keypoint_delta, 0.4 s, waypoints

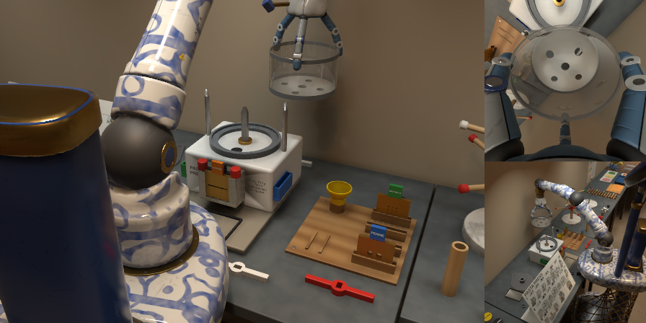R 139 318 1086, -1 100 1, 29 0 96, 142, tips 0 -84 144, 75 42 143, -73 42 144. Base. Camera 654, -1 48 88, 100 2 0

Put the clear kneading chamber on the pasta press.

R408473481500499504497500495t500524506i469481508m532480508 B500500500
